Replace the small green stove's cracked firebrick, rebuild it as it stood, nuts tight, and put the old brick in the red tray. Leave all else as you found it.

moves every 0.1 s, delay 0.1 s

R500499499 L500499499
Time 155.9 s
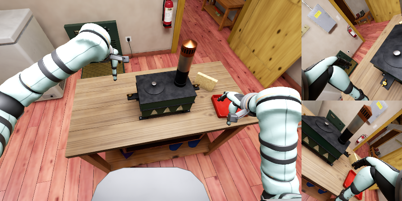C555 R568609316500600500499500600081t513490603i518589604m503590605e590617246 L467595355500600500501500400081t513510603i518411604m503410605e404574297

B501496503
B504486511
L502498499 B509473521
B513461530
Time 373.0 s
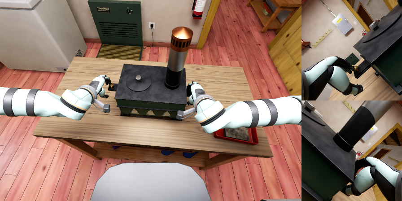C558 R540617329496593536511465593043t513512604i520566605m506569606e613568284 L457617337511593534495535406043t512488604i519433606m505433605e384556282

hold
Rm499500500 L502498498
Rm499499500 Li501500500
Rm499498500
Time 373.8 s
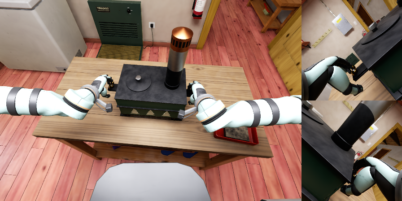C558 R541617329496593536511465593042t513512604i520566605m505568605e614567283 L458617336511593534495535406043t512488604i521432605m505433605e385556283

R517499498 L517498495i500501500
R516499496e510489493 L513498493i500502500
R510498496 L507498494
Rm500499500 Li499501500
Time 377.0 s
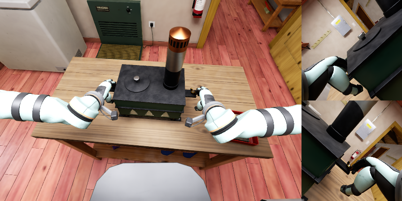C559 R546617321496593536513465593043t513512604i517569605m505567605e616567277 L462617329511593534493535406042t512488604i520434605m506433605e384559282

R500497495i503479497 L500498500
R504495497 L502496503500499500500
R505493501498498499500e506482499 L501492505498499501500m499517493
R505487503494498499500t500495500i501491498m500505500e505475502 L497486508495499502500t500504500i500495500m499500499
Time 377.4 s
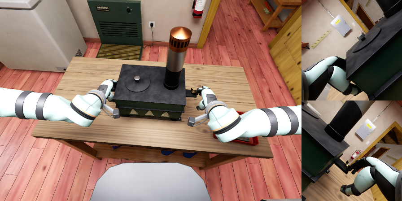C559 R548616322496593536512465593040t513512604i521563605m505567605e619565276 L464616331511594533494534406035t512488604i520434605m505448600e387560284

R507480506490499498500t500491500i501515502m500509500e505467503 L492481508491500503500t500509500i500491500m499487504
R511475507489499498500i501523503 L487477508490500503500m500477507
R519471509491499499500i499520501 L479475508492500502500m501477506
R525470509494500500500i498511500 L472476508495500502500m502484503
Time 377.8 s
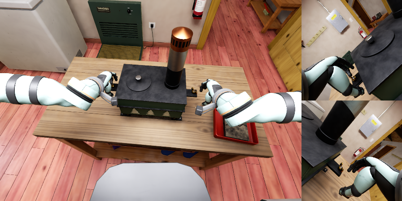C558 R553609325498597524510477597051t513505604i522565606m505574605e622552278 L462609335507597523493523403049t512495605i520426605m504441602e387550287

R526468508495500499500 L469476508497500501500m501492501
R526468509495500499500 L468476508497500501500
R526469510495500499500 L468476509496500501500
R521475508496500499500 L468476510496500501500
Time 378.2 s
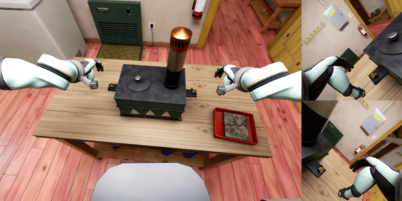C558 R564596329498599515510486598060t513503604i520575605m505575605e628536268 L449599339505599516492517402060t512497604i520425605m505425605e380538278

R510487504498500500500 L469476510497500502500
R503496501 L475481507497500501500
L488490503
hold
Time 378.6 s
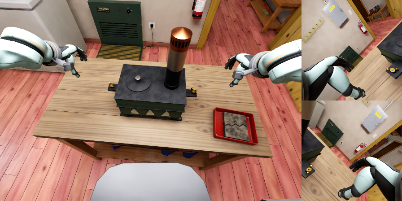C558 R569590332498599511510490599060t513503604i520575606m505575605e629531263 L436590343504599511491511401060t512497604i520425605m505425605e376530269

L500499499
hold
hold
hold
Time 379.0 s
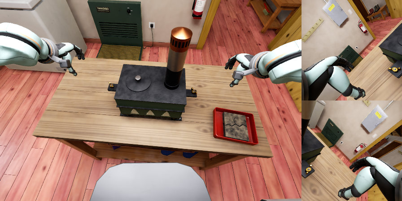C558 R569590332499599511510489599060t513503604i520575606m505575605e629531263 L435590343504599510492511401060t512497604i520425605m505425605e376530269

hold
hold
hold
hold
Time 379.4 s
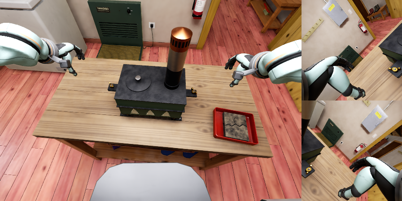C558 R569590332499599511510489599060t513503604i520575606m505575605e629531263 L435590343504599510492511401060t512497604i520425605m505425605e376530269

done
